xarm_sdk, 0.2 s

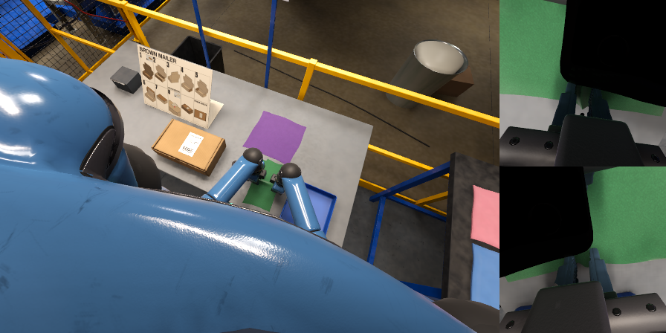R 382 26 15, 1 12 -99, 100 0 1, 20. L 381 122 16, 0 -11 -99, -100 1 0, 21. Base. Camera 81 24 896, 36 17 -92, 42 -91 0
right.set_servo_cartesian([381.9, 26.0, 14.7, 179.6, -6.9, 89.8])
right.set_gripper_position(183)
left.set_servo_cartesian([380.9, 121.9, 15.8, -179.8, -6.6, -90.3])
left.set_gripper_position(186)
base.move(0.0, 0.0, 0.0)

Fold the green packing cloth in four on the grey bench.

right.set_servo_cartesian([382.9, 26.5, 14.4, 179.6, -6.9, 89.8])
right.set_gripper_position(180)
left.set_servo_cartesian([381.9, 122.4, 15.5, -179.9, -6.9, -90.3])
left.set_gripper_position(182)
base.move(0.0, -0.1, 0.0)
